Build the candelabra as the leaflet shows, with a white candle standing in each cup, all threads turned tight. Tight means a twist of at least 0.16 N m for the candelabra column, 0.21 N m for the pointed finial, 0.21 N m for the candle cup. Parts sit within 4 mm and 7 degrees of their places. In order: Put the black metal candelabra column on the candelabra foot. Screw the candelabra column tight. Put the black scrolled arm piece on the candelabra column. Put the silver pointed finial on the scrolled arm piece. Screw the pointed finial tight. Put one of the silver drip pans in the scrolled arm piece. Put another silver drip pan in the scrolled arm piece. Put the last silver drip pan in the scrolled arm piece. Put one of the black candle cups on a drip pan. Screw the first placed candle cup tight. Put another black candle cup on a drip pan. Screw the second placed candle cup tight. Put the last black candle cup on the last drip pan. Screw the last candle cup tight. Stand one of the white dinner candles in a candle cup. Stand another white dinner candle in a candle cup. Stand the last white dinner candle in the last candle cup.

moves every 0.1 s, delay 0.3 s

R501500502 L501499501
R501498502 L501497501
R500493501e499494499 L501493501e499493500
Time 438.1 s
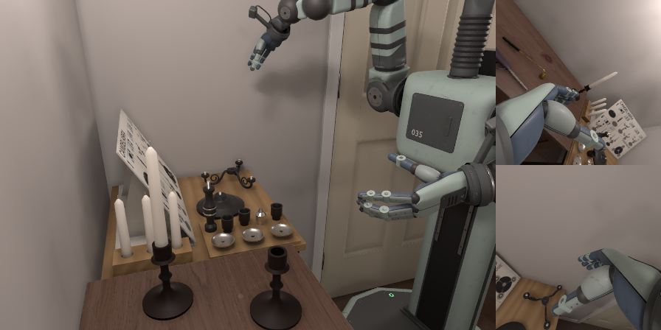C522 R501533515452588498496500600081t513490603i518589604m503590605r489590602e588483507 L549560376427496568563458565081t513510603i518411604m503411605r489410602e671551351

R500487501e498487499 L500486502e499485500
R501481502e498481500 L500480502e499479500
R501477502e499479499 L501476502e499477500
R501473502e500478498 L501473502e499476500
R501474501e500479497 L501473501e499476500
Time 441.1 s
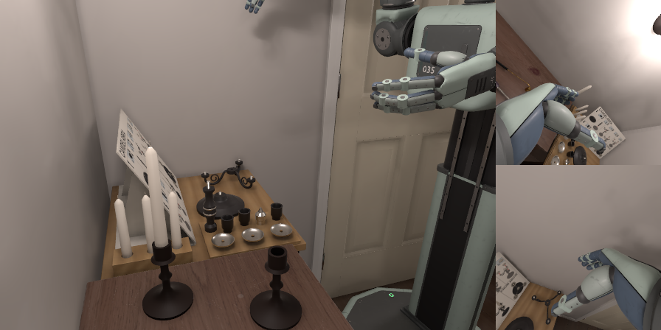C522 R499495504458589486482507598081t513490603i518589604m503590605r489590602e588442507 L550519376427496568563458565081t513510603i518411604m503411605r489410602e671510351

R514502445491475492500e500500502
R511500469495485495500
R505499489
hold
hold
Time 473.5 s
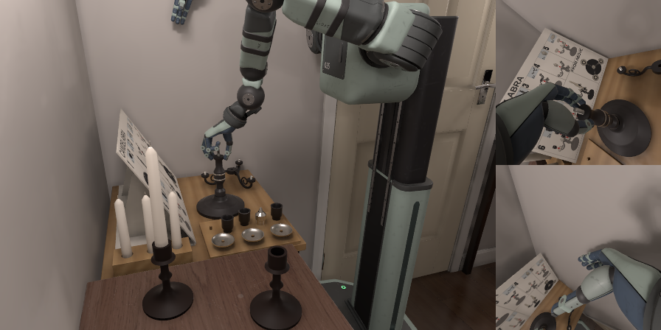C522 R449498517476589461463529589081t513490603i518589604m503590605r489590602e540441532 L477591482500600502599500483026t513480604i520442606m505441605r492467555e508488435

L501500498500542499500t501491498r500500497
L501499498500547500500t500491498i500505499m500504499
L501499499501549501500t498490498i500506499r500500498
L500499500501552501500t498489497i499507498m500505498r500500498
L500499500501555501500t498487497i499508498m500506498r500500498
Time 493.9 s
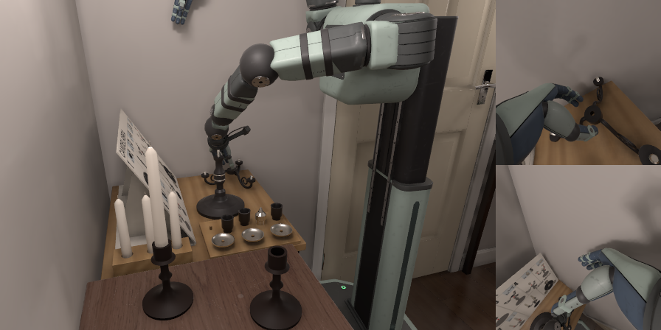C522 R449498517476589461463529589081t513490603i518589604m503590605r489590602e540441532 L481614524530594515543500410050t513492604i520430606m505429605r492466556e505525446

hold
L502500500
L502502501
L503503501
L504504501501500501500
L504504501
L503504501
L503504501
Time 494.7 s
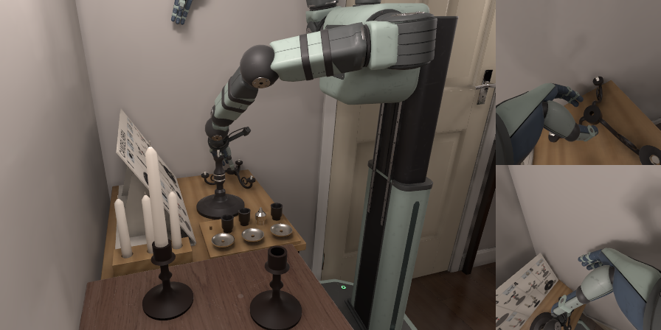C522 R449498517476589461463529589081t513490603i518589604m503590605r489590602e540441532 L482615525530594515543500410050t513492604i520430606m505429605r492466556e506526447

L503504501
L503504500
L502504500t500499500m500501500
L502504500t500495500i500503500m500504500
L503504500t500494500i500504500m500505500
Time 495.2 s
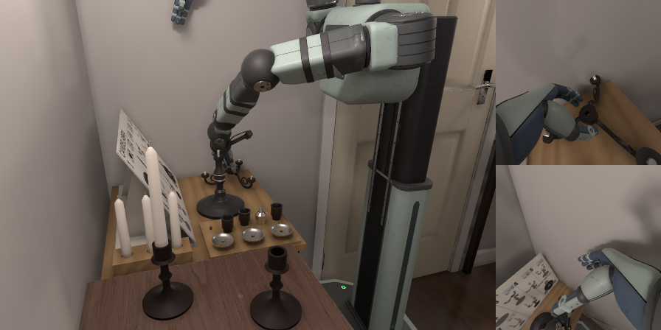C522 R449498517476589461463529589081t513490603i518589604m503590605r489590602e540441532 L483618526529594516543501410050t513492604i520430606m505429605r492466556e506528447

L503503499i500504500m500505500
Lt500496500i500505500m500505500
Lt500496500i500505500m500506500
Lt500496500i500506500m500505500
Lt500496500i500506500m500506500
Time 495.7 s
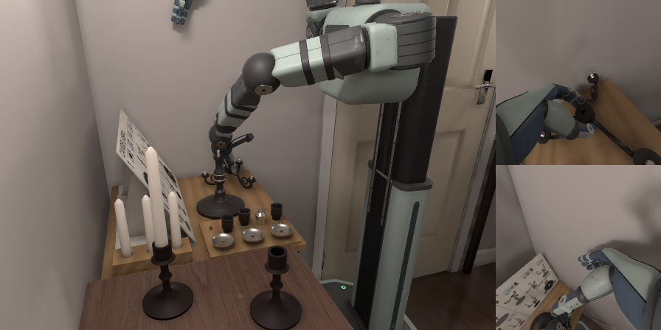C522 R449498517476589461463529589081t513490603i518589604m503590605r489590602e540441532 L483620526529594516543502410040t513487604i520434606m505435606r492466556e507530448

L501499500t500496500i500506500m500506500
Lt501496500i500501499m500506499
Lt501495499i499504499m500502499
Lt502486497i499507498m500505497r500500498
Lt502479494i499511497m500508496
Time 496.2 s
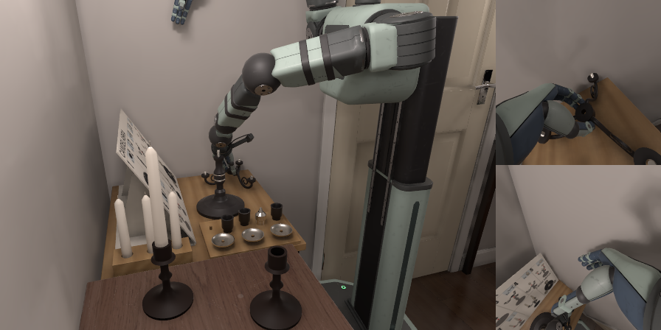C522 R449498517476589461463529589081t513490603i518589604m503590605r489590602e540441532 L483620526529594516543502410029t512484605i520441606m505443606r492466556e507530448

Lt502484496i499509498m500507497r500500497
L501499499t501484496
Lr500500498
Lm499507498r500500498
hold
Lr500500498
L501497499
L501489499r500500498
L500480498500499500500
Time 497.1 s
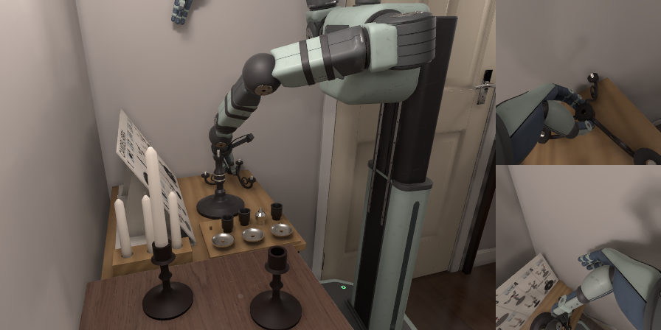C522 R449498517476589461463529589081t513490603i518589604m503590605r489590602e540441532 L483620526529594516543502410027t512482604i520442605m505443605r492466550e507530448

L496474495500496500500t502482496i499510498m500509497r500499498
L492471492500491500500t503480495i499511497m500510496
L487469487500486500500t503478494i499512497m500511496
L485468484500483499500r500499499
L485468481500481499500
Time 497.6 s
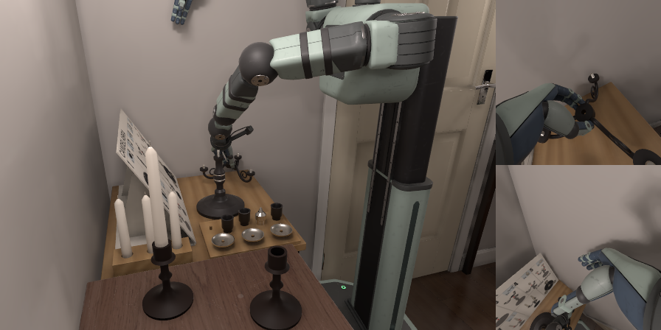C522 R449498517476589461463529589081t513490603i518589604m503590605r489590602e540441532 L481611524529594517549501413027t512482604i520442605m505443605r492465548e505522444

L485468480500481500500
L487469478500481500500e501479475
L489470476500481500500
L491471473500480500500
L493472470500480500500
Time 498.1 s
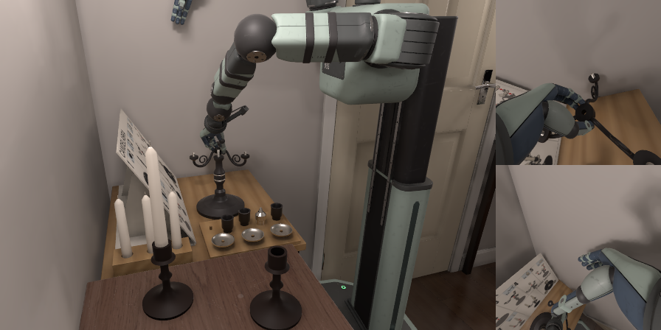C522 R449498517476589461463529589081t513490603i518589604m503590605r489590602e540441532 L473595515522594526575500434026t512482604i520442605m505444605r492464547e504509432

L498476468500481500500
L502480466500481500500
L507484465500481500500
L511489465500481500500
L516495466500482500500e508494479
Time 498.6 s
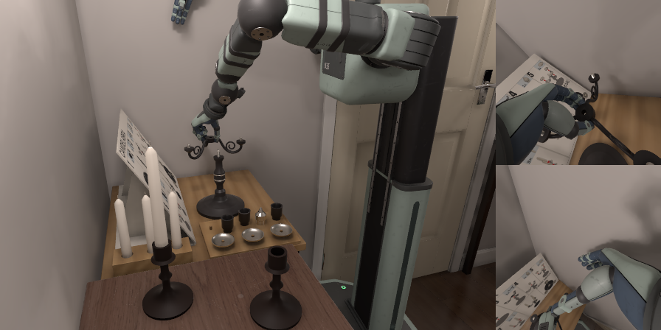C522 R449498517476589461463529589081t513490603i518589604m503590605r489590602e540441532 L469583501513594532592500461026t512482604i520442605m505444605r492464547e506499421

L518499469500483500500
L515501477500487500500
L511502485499491500500
L507501493499495500500
hold
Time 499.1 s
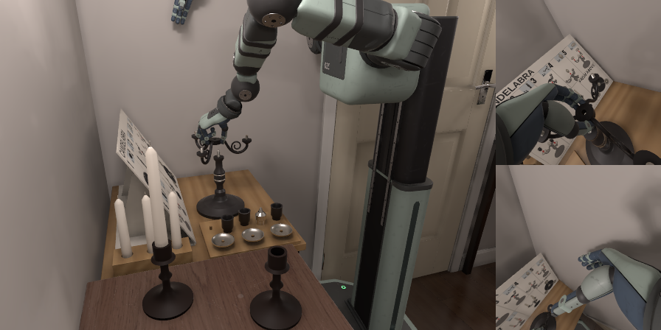C522 R449498517476589461463529589081t513490603i518589604m503590605r489590602e540441532 L475580483501594535600501494026t512482604i520443605m505444605r492464547e510493409

hold
hold
hold
hold
hold
L501499501t504477493m500510496
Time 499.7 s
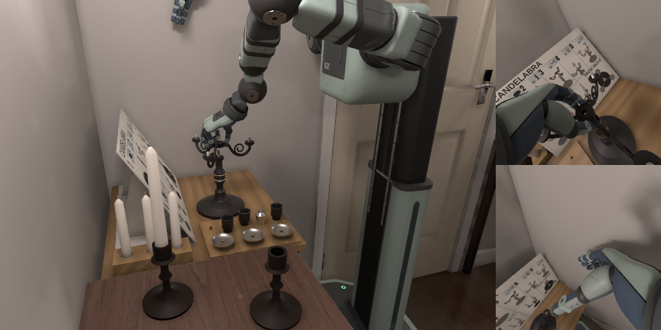C522 R449498517476589461463529589081t513490603i518589604m503590605r489590602e540441532 L477581481500594534600501498026t512482604i520443605m505444605r492464547e510493410

hold
L501499501
hold
hold
hold
L502501500
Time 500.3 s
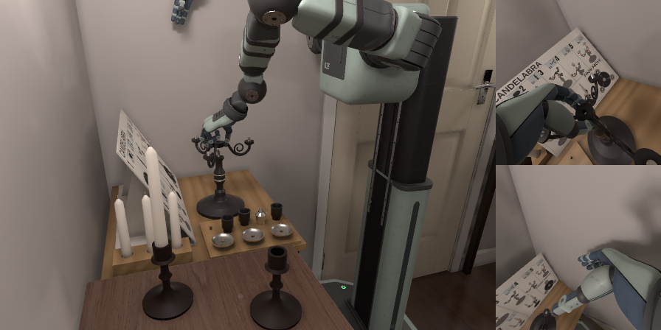C522 R449498517476589461463529589081t513490603i518589604m503590605r489590602e540441532 L477581481500594534600501498026t513482604i521442606m506444605r492464547e510493410

L502504500500499500500
hold
hold
L501499500
hold
hold
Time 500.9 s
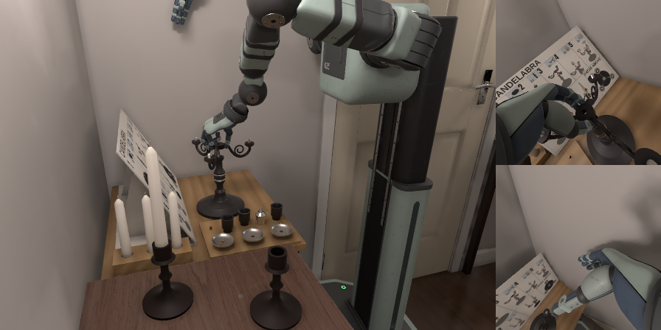C522 R449498517476589461463529589081t513490603i518589604m503590605r489590602e540441532 L477582481500594534600500499026t513482604i521442606m506444605r492464547e510494411

hold
L501499499
L500500499
L500502499
L501503500
L501504500
L501504500
L501504500
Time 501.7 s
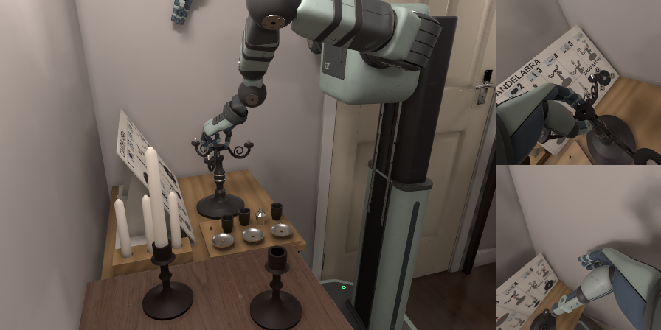C522 R449498517476589461463529589081t513490603i518589604m503590605r489590602e540441532 L477584481500594534600500499026t513482604i521442606m506444605r492464547e510495410

L502504500
L501504500t502477493
L501504500
L501504500
L501505500
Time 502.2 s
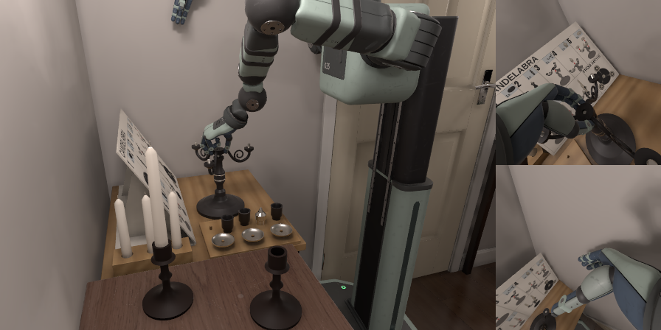C522 R449498517476589461463529589081t513490603i518589604m503590605r489590602e540441532 L477587481500594534600500499026t513482604i521442606m506444605r492464547e509497411

L501503500
hold
hold
L501500500t501488498i499506499m500505499
Lt500501500i500501500m500501500
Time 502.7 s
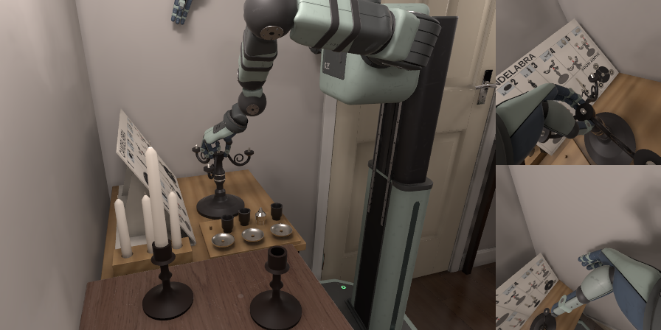C522 R449498517476589461463529589081t513490603i518589604m503590605r489590602e540441532 L476589481500594534600500499026t512482604i521442606m506444605r492464547e509499411

Li500499500m500499500
hold
L502500500t501500500i500499500m500499500
Lt500501500i500499500m500499500
Lt500504500i500495500m500495500
Lt500508499i499490499m500490499r500501504
Lt501508500i499490500m500490500r500502505
Lt501504500i499495500r500502506
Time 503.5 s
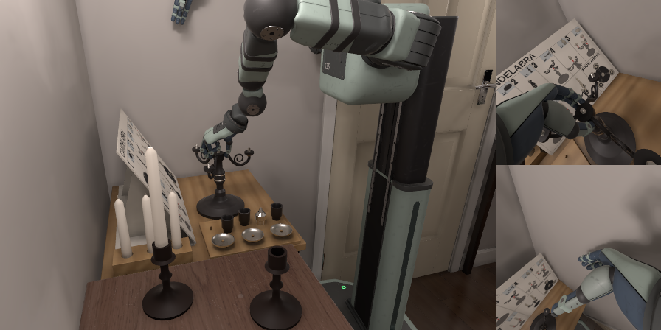C522 R449498517476589461463529589081t513490603i518589604m503590605r489590602e540441532 L477589481500594534600500499032t512485604i521440606m506441606r492464547e509499411

Lr500501505
Lt500499500
L501494498
L501484495
L504479491500503501500t500498501i500502500m499502500r500500501
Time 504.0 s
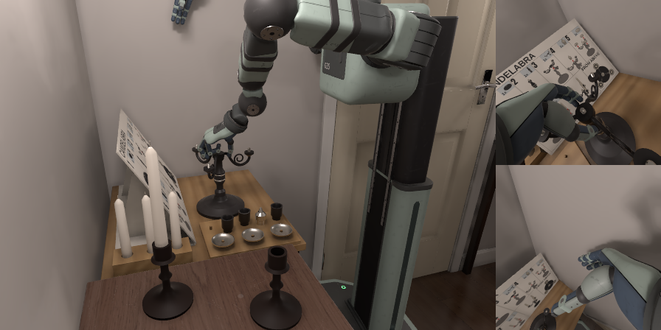C522 R449498517476589461463529589081t513490603i518589604m503590605r489590602e540441532 L477589481500594534600500499049t513492604i520430606m506431606r492467553e509499411

L510482488499509502500t500493500m499503499r500499500
L515489486497515503500t500498500i500501500m500502500e515495471
L517495486497518503500t500497500i500502500m500502500
L518501487497519503500t500502500i500501500m501500500r500500501
L518505487497519503500m500499500
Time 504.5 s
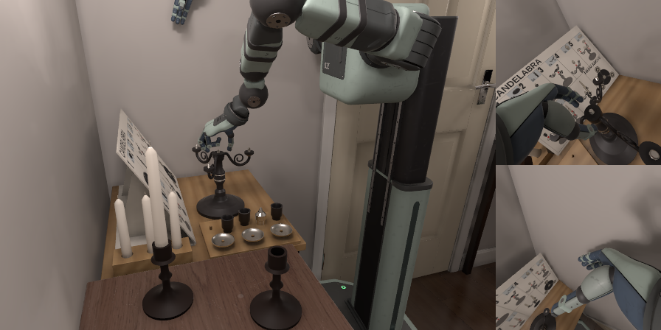C522 R449498517476589461463529589081t513490603i518589604m503590605r489590602e540441532 L479582477501594533600502491043t513487605i520432606m505433605r492466555e513493402

L517507488496519504500m500499500
L517509489496519504500
L516511489496519503500
L515513489497519503500
L515514490497519503500
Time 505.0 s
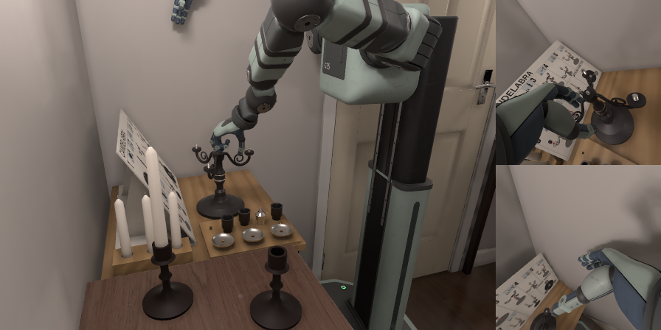C522 R449498517476589461463529589081t513490603i518589604m503590605r489590602e540441532 L487584469505597525591507458043t513489605i520433606m505432605r492466556e521496390

L514515491496519504500
L513515492496519504500
L513516492496519503500
L512517492497519503500
L512518492497519503500e500511498
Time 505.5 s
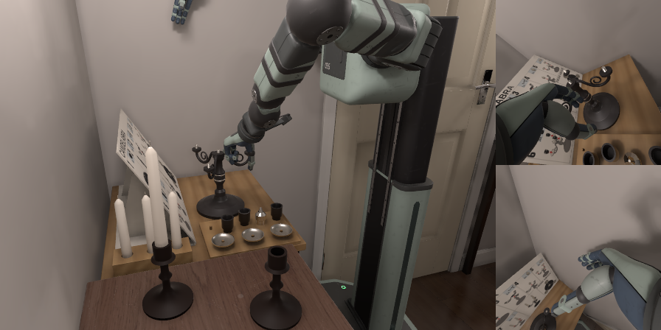C522 R449498516476589461463529589081t513490603i518589604m503590605r489590602e540441532 L495591463506598517571508430044t513489605i520433606m505432605r492466556e524501384

L512518493496519503500
L511518493496519504500
L510518494496519504500
L510518495496519503500
L509518495497518503500
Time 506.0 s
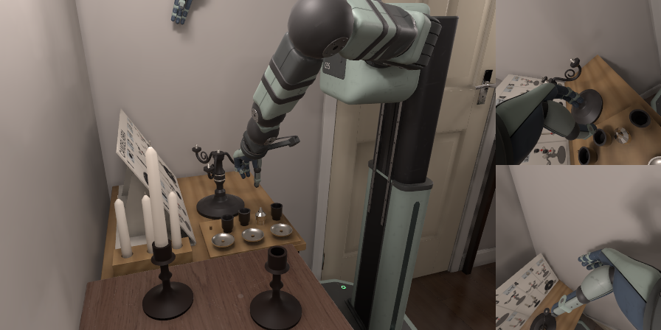C522 R449498516476589461463529589081t513490603i518589604m503590605r489590602e540441532 L500600459505599509542506410044t513489605i520433606m505432605r492466556e524505384

L509519495497518503500
L508516496497515503500
L506511497498511502500
L504507498499507501500
L503503499499503501500
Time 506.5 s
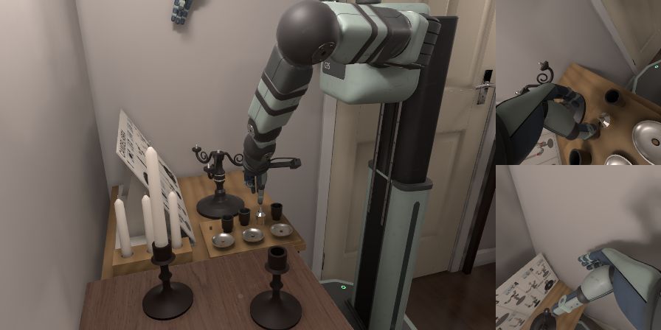C522 R449498517476589461463529589081t513490603i518589604m503590605r489590602e540441532 L505610456500600502510502401044t513489605i520433606m505432605r492466556e519508388

hold
hold
hold
hold
L500500501
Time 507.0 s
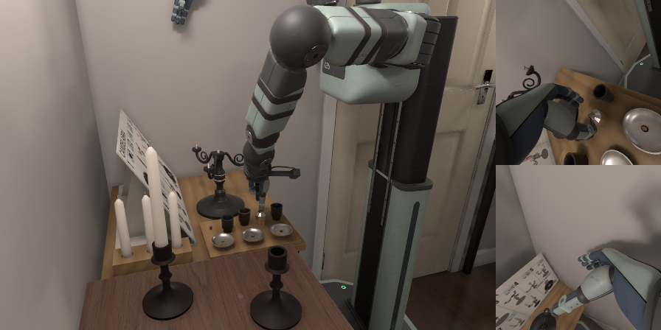C522 R449498517476589461463529589081t513490603i518589604m503590605r489590602e540441532 L506613455498600500501500400044t513489605i520433606m505432605r492466556e519508390

L500503501
L501505501
L501505500
L501505500
L501505501
L501505501500501499500
L500505500
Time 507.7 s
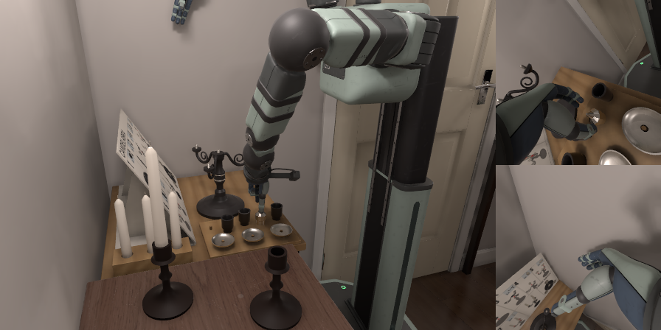C522 R449498517476589461463529589081t513490603i518589604m503590605r489590602e540441532 L506615455498600500502500400044t513489605i520433606m505432605r492466556e518510390

L500505500
L501505501
L501505501
L501505500
L501505500
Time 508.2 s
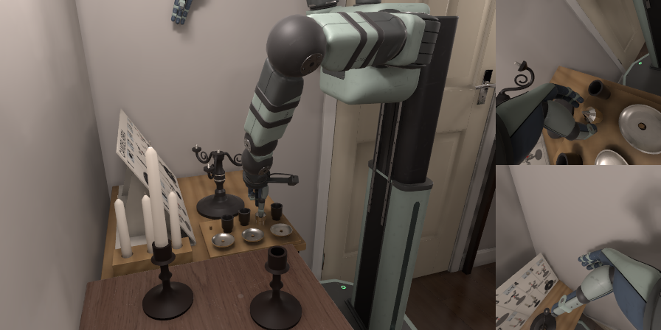C522 R449498517476589461463529589081t513490603i518589604m503590605r489590602e540441532 L505618455499600500501500400044t513489605i520433606m505432605r492466556e517513391

L501505500
L501505500
L501505500
L500505501t500496500i500504500m500504500
L500505501t500495500i500505500m500505500
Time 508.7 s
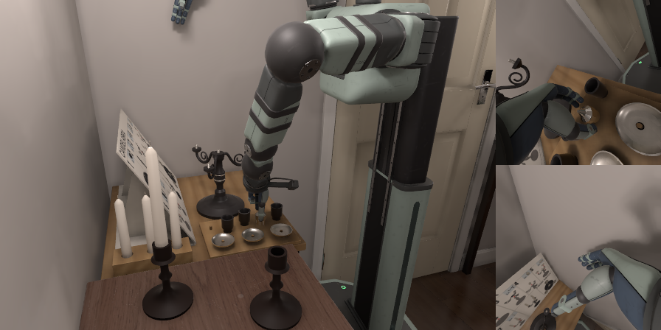C522 R449498517476589461463529589081t513490603i518589604m503590605r489590602e540441532 L506621455499600500501500400044t513489605i520433606m505432605r492466556e517515392

L501504501t500495500i500505500m500505500
Lt500496500i500506500m500505500
Lt500496500i500506500m500505500
Lt500496500i500506500m500505500
Lt500496500i500506500m500505500
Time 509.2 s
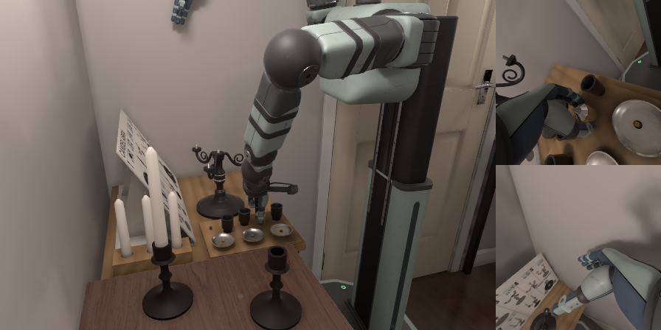C522 R449498517476589461463529589081t513490603i518589604m503590605r489590602e540441532 L506624455500600501501501400034t513484605i520438606m505438605r492466556e516517393

Lt499500500i500500499m500505500
Lt500498499i500503499m500501499
Lt501491498i500505499m500502499r500500499
Lt501484497i499508499m500505498r500500497
L501494500t501486497
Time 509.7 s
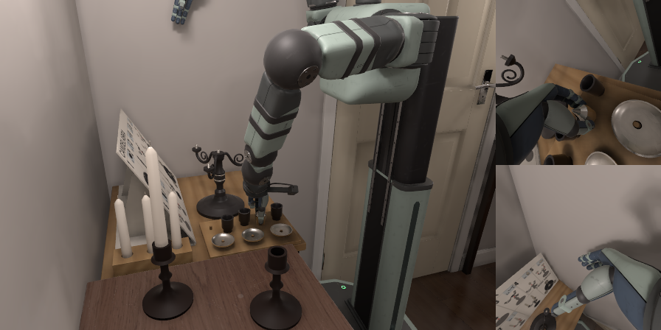C522 R449498517476589461463529589081t513490603i518589604m503590605r489590602e540441532 L506624455499600501501501400026t513482605i520443605m505444606r492466556e516517393

L501486501500499500500i499508498m500506498e503491495
L500475502500496501500r500500498e506484490
L499466503499492501500t501487497r500500498e509476488
L498457504499489500500t502485496i498509497m499507497r500500498
L496451506500486500500t502483495i498510497m499508497r500500498
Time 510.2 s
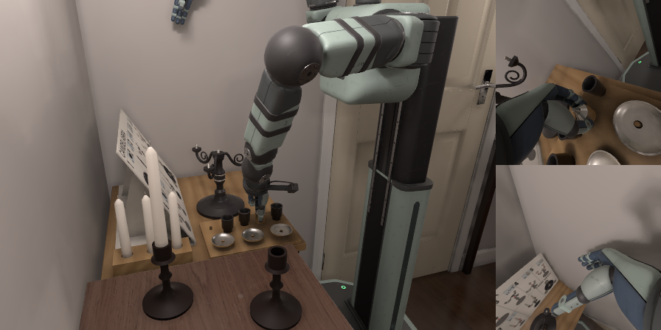C522 R449498517476589461463529589081t513490603i518589604m503590605r489590602e540441532 L505620455499600501502501400024t513480604i520444606m506444605r492466553e518513390

L492448510500484500500t502482495r500500498
L487448514500483500500r500500498
L483452517500483500500r500500498
L478455522500484500500
L474461527500484500500
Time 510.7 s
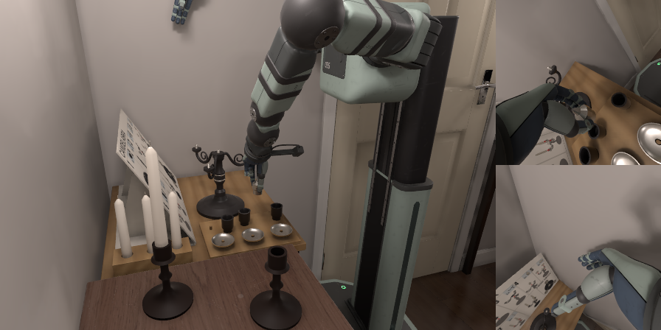C522 R449498516476589461463529589081t513490603i518589604m503590605r489590602e540441532 L502596458499600500525500403023t513480604i520445606m505444605r492466550e523495387

L469467530500483500500r500499499e489479529
L466476532500483500500
L465484533501484500500
L470493529501487500500
L479502521500490500500
